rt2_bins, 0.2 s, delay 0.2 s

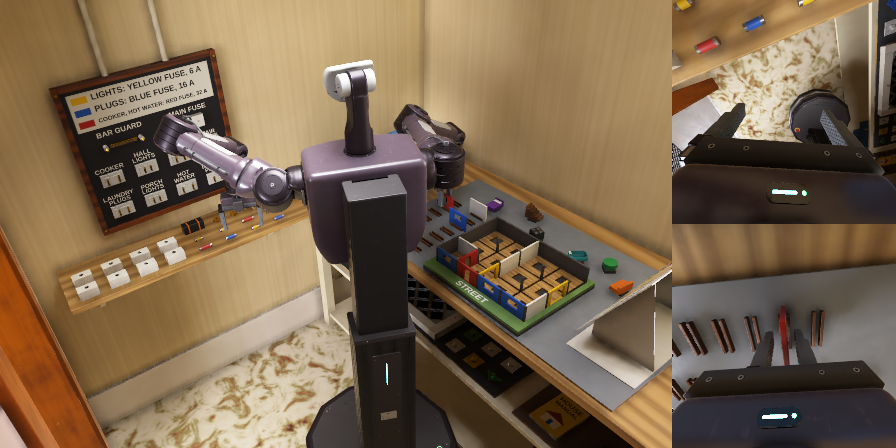R 560 -391 41, 0 0 -100, 42 -91 0, 29. L 443 352 150, 0 0 -100, 0 -100 0, 110. Base. Camera -1181 199 1189, 83 -8 -56, -15 -99 -8

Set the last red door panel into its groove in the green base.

0 128 128 128 128 128 128 254 128 128 128 128 128 128 0 128 128 128
